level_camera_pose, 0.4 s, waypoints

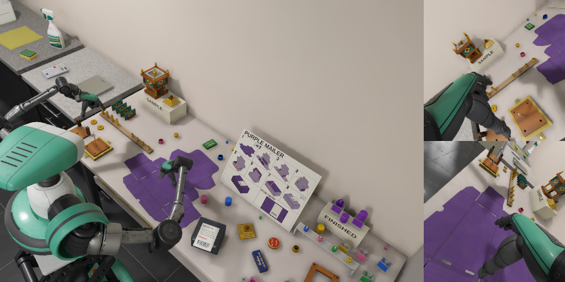R -130 1339 1069, 2 100 -2, -62 3 78, 96, tips 15 -12 123, 21 106 124, 4 106 125, -13 107 122, -28 104 102. L -521 1189 1347, 1 100 -7, -74 -4 -67, 72, tips 15 12 123, 15 -105 124, 6 -43 74, -10 -40 67, -21 -38 60. Base. Camera 2267, 4 71 71, 100 -5 0
R468835517502600498438503578096t500500500i500500500m500500500r500500500l500500500 L370797587501600493426496433072t500500500i500500500m500500500r500500500l500500500 B500500500

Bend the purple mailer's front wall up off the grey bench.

L380819575507595470438481424072i500500501l501500501
